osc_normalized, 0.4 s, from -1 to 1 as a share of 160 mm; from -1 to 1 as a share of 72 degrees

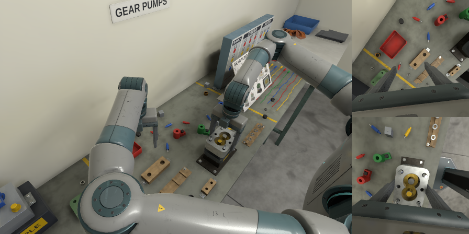R 463 -42 111, 0 0 -100, -100 0 0, 96. L 665 238 171, 0 0 -100, -64 -76 0, 98. Base. Camera 271 525 777, 45 -56 -69, -76 -65 4

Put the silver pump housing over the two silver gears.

[0.000, -0.002, -0.058, 0.000, 0.000, 0.000, -0.34, 0.000, 0.000, 0.000, 0.000, 0.000, 0.000, -0.53, 0.000, 0.000, 0.000]
